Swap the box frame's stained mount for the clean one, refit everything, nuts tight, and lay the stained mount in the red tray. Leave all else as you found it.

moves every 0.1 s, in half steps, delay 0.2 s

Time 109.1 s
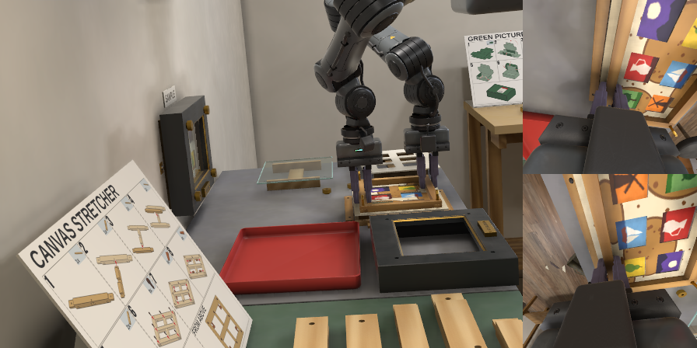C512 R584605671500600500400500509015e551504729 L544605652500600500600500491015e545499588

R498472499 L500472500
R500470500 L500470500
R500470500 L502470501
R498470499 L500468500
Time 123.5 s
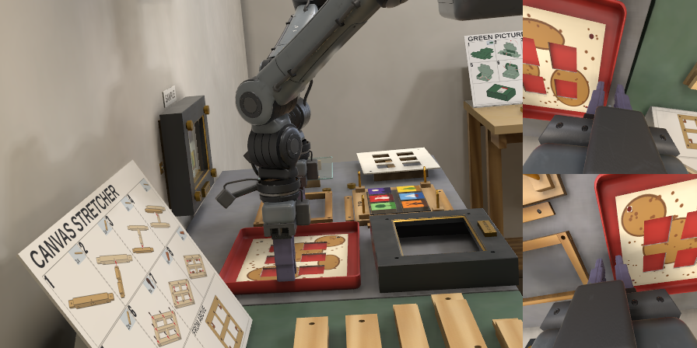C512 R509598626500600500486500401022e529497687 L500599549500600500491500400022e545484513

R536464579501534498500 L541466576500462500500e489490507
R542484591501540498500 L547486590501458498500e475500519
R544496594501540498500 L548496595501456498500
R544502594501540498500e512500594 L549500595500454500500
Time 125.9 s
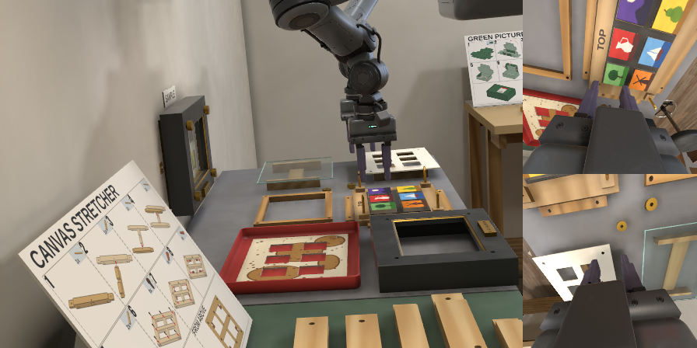C512 R554592722500600500400500505040e580486782 L551592646500600500600500494040e515494589

B498492500
B494480500
B491467500
B488455500
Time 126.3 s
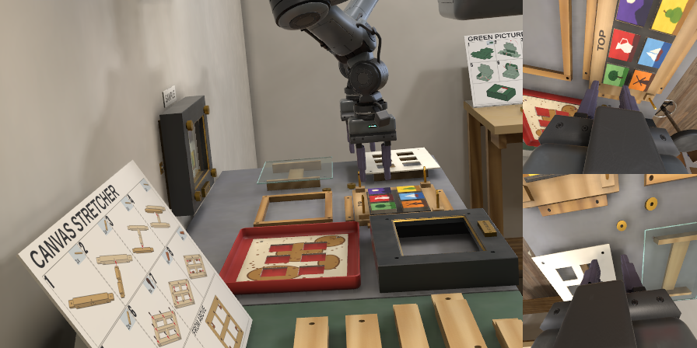C512 R555592725500600500400500505040e582486785 L552592649500600500600500494040e516494592

B485447500
B484443500
B484443500
B485446501
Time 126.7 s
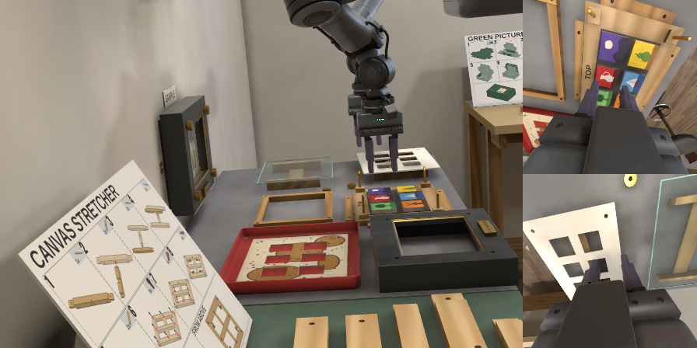C512 R564592747500600500400500505040e590486807 L560592671500600500600500494040e525494614

B487454501
B490464500
B494477500
B497490500
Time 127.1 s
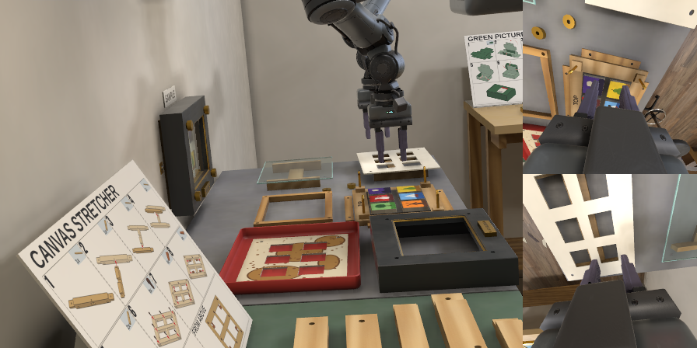C512 R572592768500600500400500505040e598486827 L568592692500600500600500494040e533494634

hold
hold
hold
hold
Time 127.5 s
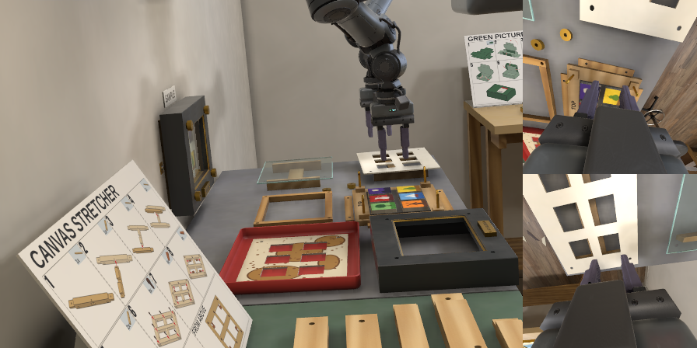C512 R572592770500600500400500505040e598486829 L569592693500600500600500494040e534494636

hold
hold
R507500513 L505500512
R512502527 L512502527
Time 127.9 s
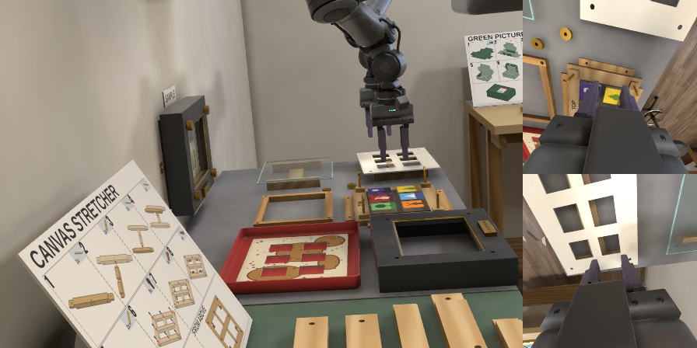C512 R572592770500600500400500505040e598486829 L569592693500600500600500494040e533494636

R523502547 L524502550e510504556
R529504562 L529504562e513488580
R531512567 L529512566e518492581
R527522559 L525520558e522510564
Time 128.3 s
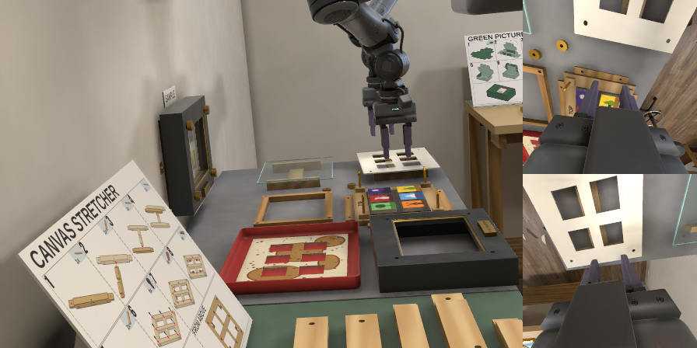C512 R577592779500600500400500505040e610483833 L573592703500600500600500494040e535494648

R518526537 L516526536e520522538
R508526515 L506526514e512530508
R499516502 L499516502e506522495
R498506499
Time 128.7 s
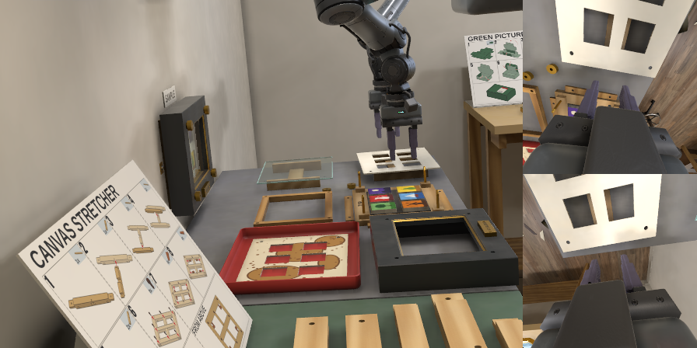C512 R581597788500600500400500505040e618482834 L577598712500600500600500494040e540498657

hold
hold
hold
hold
